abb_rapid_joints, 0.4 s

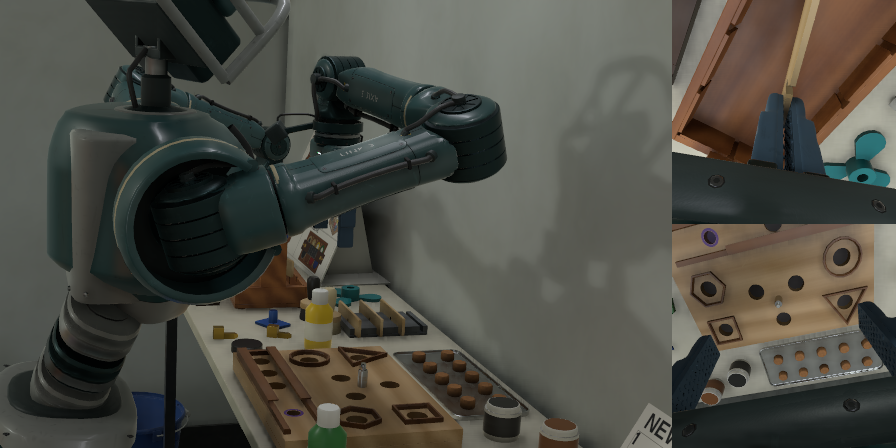R joints 108 6 -79 108 -69 96 -75, 284 50 258, 0 0 -100, 0 100 0, 110. L joints 5 104 -28 82 107 -70 -88, 329 629 87, -1 1 -100, 95 30 -1, 4. Torso joints 353. Base. Camera -148 -1344 574, 29 93 -21, 96 -29 5
T_ROB_R: MoveAbsJ [107.7,6.0,-78.8,108.4,-69.0,96.3,-74.7], vmax, fine, tool0;
T_ROB_R: g_MoveTo 110.0;
T_ROB_L: MoveAbsJ [5.1,103.5,-28.4,81.7,106.9,-70.2,-87.8], vmax, fine, tool0;
T_ROB_L: g_MoveTo 3.8;
Set_torso [353.3];
Set_base [0.0,0.0,0.0];

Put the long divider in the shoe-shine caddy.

T_ROB_L: MoveAbsJ [7.2,103.2,-30.8,82.2,106.7,-69.2,-100.8], vmax, fine, tool0;
T_ROB_L: g_MoveTo 0.0;
